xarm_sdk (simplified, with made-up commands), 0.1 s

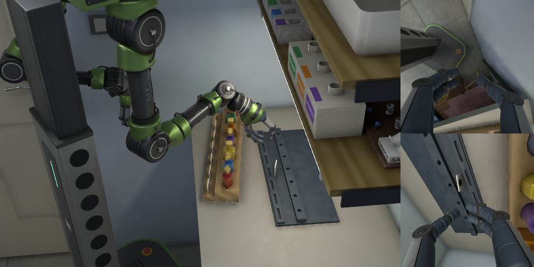R 516 -220 935, 31 -14 -94, -65 70 -31, 11, tips 0 -22 145, 12 6 146, -12 7 145. L 212 219 897, 0 -1 -100, 87 50 0, 31, tips 0 25 146, 12 -23 147, -12 -24 147. Base. Camera -478 -1453 2108, 41 70 -59, 84 -54 -5
right.set_servo_cartesian([515.8, -220.2, 935.3, -161.7, 7.2, -134.8])
right.set_gripper_position(77)
right.move_thumb(0.0, -22.1, 145.5)
right.move_index(11.5, 6.2, 145.6)
right.move_middle(-11.5, 6.6, 145.0)
left.set_servo_cartesian([212.2, 218.8, 896.6, -179.8, 0.4, 119.8])
left.set_gripper_position(211)
left.move_thumb(0.0, 24.8, 145.6)
left.move_index(11.5, -23.4, 146.8)
left.move_middle(-11.5, -23.9, 146.7)
base.move(0.0, 0.0, 0.0)

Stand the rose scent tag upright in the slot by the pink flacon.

right.set_servo_cartesian([519.8, -264.5, 902.9, -161.8, 8.0, -135.5])
right.set_gripper_position(80)
right.move_thumb(0.0, -21.8, 145.7)
right.move_index(11.5, 6.6, 145.6)
right.move_middle(-11.5, 6.5, 145.1)
left.set_servo_cartesian([212.3, 218.8, 896.6, -179.8, 0.4, 119.8])
left.set_gripper_position(212)
left.move_thumb(0.0, 24.7, 145.7)
left.move_index(11.5, -23.0, 146.9)
left.move_middle(-11.5, -24.0, 146.6)
base.move(0.1, 0.1, 0.0)
